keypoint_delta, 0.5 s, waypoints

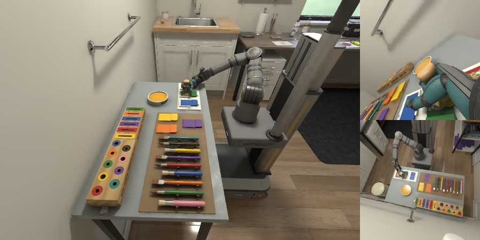R 40 525 869, -15 7 -99, -98 14 16, 6, tips 13 5 105, 15 27 67, 4 21 60. Base. Camera 577, 1 66 75, 100 -1 0

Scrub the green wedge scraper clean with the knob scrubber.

R499501469496501501505499499t500500500i500500499m500501499 B500500500
